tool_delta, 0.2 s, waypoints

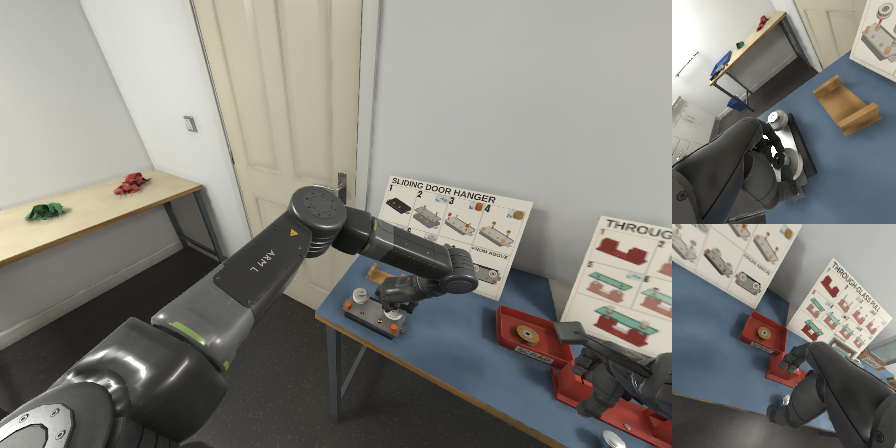R 405 441 173, -1 100 0, 68 0 74, 56, tips 15 11 124, 24 82 125, 6 82 125, -10 40 66, -21 39 59. L 148 530 401, 0 100 1, 89 0 -45, 11, tips 18 -29 106, 18 -64 108, 7 -45 65, -10 -42 57, -21 -41 52. Base. Camera 577, -1 54 84, 100 1 0

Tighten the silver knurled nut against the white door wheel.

R500500500500500500501i500500500m500500500r500500500l500501499 L501500501500500500496t500499499i501504498m500500500r500500500l500500500 B500500500
